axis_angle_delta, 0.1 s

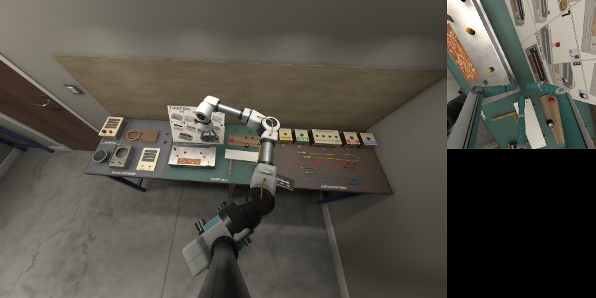R 553 -285 163, 0 -4 -100, -1 -100 4, 24, tips 0 -18 199, 16 9 200, -16 9 199. Base. Head -35 62. Camera 35 -46 1080, 38 -26 -89, -57 -82 0

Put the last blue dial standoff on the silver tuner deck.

position: -2.3 -8.5 -0.5; rotation: -0.79 -0.12 0.60 1.7; thumb: 0.0 0.0 0.0; index: -0.1 0.0 0.0; middle: 0.0 0.0 0.0
base: 0.0 0.0 0.0
head: 0.2 0.0
